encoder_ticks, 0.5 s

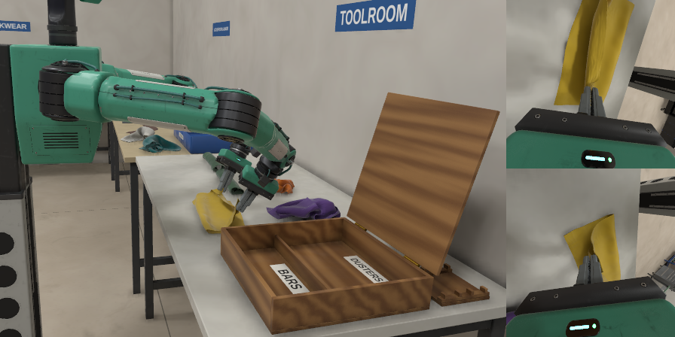R joints 87 31 -111 87 122 -71 -34, 538 -106 915, -44 28 -85, -87 12 48, 2. L joints 82 31 -103 89 -64 75 -30, 523 91 918, -46 -26 -85, -86 -10 50, 3. Torso joints 703. Base. Camera 175 -1433 1378, 28 93 -24, 96 -28 4
3036,2402,789,3041,3430,1240,1660,2,2981,2401,873,3059,1321,2906,1707,3,703,0,0,2048

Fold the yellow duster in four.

3022,2371,769,2999,3415,1246,1644,5,2963,2370,864,2998,1296,2914,1657,5,703,0,0,2048
